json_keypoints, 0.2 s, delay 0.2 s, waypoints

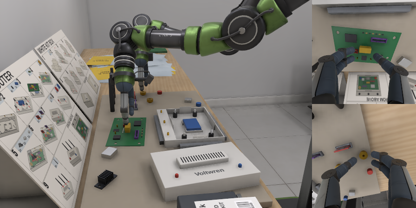R 577 -329 61, -1 -4 -100, -18 -98 4, 33, tips 0 -25 145, 12 24 147, -12 24 146. L 646 -15 69, 0 -2 -100, 12 99 -2, 43, tips 0 31 146, 12 -29 147, -12 -29 146. Base. Camera 643 804 435, -10 -92 -38, -99 11 -1
{"right": {"points": [578.0, -324.5, 180.7, 581.4, -303.3, 59.7, 571.8, -355.0, 61.8], "thumb": [0.0, -25.3, 145.2], "index": [11.5, 24.5, 146.8], "middle": [-11.5, 24.3, 146.4]}, "left": {"points": [646.2, -12.7, 189.2, 649.7, 16.5, 68.7, 642.4, -45.8, 69.8], "thumb": [0.0, 30.6, 146.0], "index": [11.5, -29.3, 146.5], "middle": [-11.5, -29.3, 146.3]}, "base": [0.0, 0.0, 0.000]}

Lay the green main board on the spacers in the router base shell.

{"right": {"points": [577.2, -324.0, 180.9, 580.7, -302.6, 60.0, 571.1, -354.5, 62.1], "thumb": [0.0, -25.1, 145.5], "index": [11.5, 24.4, 146.7], "middle": [-11.5, 24.5, 146.4]}, "left": {"points": [646.3, -10.7, 185.2, 650.4, 18.4, 64.8, 642.3, -43.7, 65.8], "thumb": [0.0, 30.5, 146.0], "index": [11.5, -29.1, 146.4], "middle": [-11.5, -29.0, 146.3]}, "base": [0.0, 0.1, 0.001]}
